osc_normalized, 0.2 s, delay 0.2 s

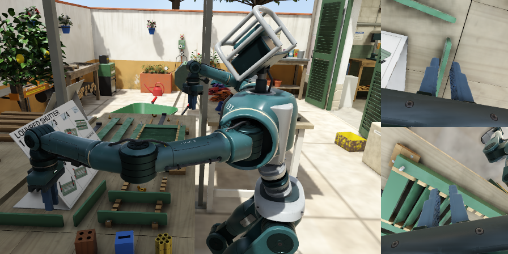R 376 -379 187, 0 0 -100, -87 50 0, 16. L 573 420 81, 0 1 -100, -25 97 1, 18. Base. Camera 9 951 569, 25 -91 -34, -96 -28 3

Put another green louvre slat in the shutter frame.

[0.000, 0.000, 0.000, 0.000, 0.000, 0.000, 0.71, 0.008, 0.006, -0.080, 0.000, 0.000, 0.000, 0.67, 0.000, 0.000, 0.000]
